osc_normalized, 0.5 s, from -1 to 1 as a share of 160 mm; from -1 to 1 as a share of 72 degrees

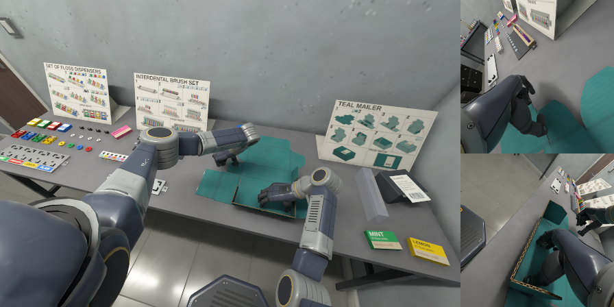R 444 -49 16, 1 1 -100, -6 100 1, 80, tips 15 -2 124, 21 93 125, 5 93 124, -12 94 122, -27 93 108. L 584 190 27, -1 -10 -99, -3 -99 10, 31, tips 16 -15 107, 16 -79 108, 6 -44 74, -10 -41 66, -21 -39 60. Base. Camera 106 24 662, 64 20 -74, 30 -96 0

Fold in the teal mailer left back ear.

[0.000, -0.002, 0.000, 0.000, 0.000, 0.000, -0.61, 0.000, 0.000, 0.000, 0.000, 0.000, 0.000, 0.000, 0.000, 0.000, 0.000, 0.000, 0.000, 0.000, 0.000, 0.000, 0.017, -0.122, -0.051, 0.000, 0.000, 0.000, 0.35, 0.000, 0.000, 0.000, 0.000, 0.000, 0.000, 0.000, 0.000, 0.000, 0.000, 0.000, 0.000, 0.000, 0.000, 0.000, 0.000, 0.000, 0.000]
